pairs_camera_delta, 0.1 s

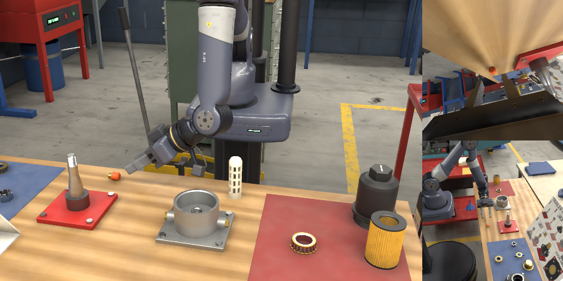R -174 52 1036, -79 44 43, -24 41 -88, 42. Base. Camera 540, 0 -90 -43

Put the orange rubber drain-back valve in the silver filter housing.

position x=-19 y=+11 z=+10 rotation rx=+0.0 ry=+0.0 rz=+0.0 | base forward=+0 left=+0 turn_left=+0.0
